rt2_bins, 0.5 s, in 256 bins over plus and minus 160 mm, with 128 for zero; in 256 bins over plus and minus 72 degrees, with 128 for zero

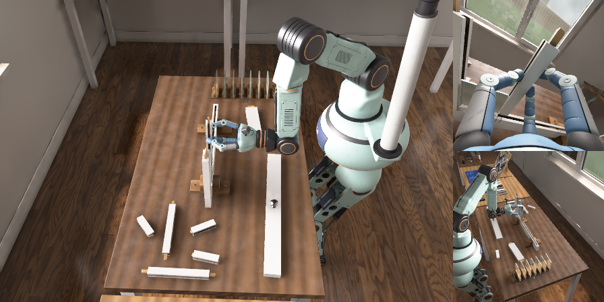R 497 190 207, 100 -5 -1, -5 -100 -1, 28, tips 0 -18 146, 19 15 148, -19 15 149. Base. Camera 421 1102 1097, 2 -69 -72, -100 -3 0

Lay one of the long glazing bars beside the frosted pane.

0 128 132 124 125 128 129 233 128 128 128 128 128 128 128 128 128 128 128 128
